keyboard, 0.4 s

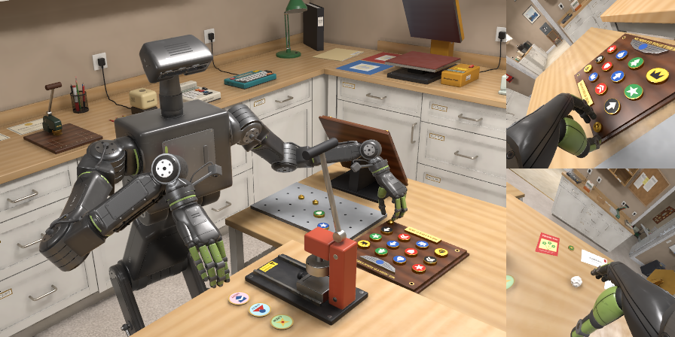R -122 708 1107, 0 100 0, 59 0 -80, 96, tips 15 -12 123, 21 106 124, 4 106 125, -13 107 122, -28 104 102. L 416 966 1792, -3 100 1, -68 -2 73, 30, tips 15 -24 124, 24 -69 125, 6 -70 125, -10 -41 65, -21 -39 59. Base. Camera 1822, -2 40 92, 100 4 0

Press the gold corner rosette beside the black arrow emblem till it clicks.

L> a8 f5 w9 i1
